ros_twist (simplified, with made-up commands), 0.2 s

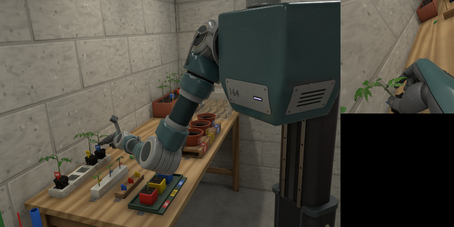R 310 -739 102, 69 -63 -35, -68 -73 0, 9, tips 15 30 125, 15 63 125, 6 44 74, -10 40 66, -22 39 60. Base. Camera 463 477 549, -36 -89 -27, -92 39 -6

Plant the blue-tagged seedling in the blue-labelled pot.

twist: {linear: {x: 0.036, y: -0.036, z: 0.001}, angular: {x: 0.00, y: 0.00, z: -0.02}}
gripper: {position: 0.009}
thumb: {thumb_x: 0.000, thumb_y: 0.000, thumb_z: 0.000}
index: {index_x: 0.000, index_y: 0.000, index_z: 0.000}
middle: {middle_x: 0.000, middle_y: 0.000, middle_z: 0.000}
ring: {ring_x: 0.000, ring_y: 0.000, ring_z: 0.000}
little: {little_x: 0.000, little_y: 0.000, little_z: 0.000}
cmd_vel: {linear: {x: 0.000, y: 0.000}, angular: {z: 0.00}}
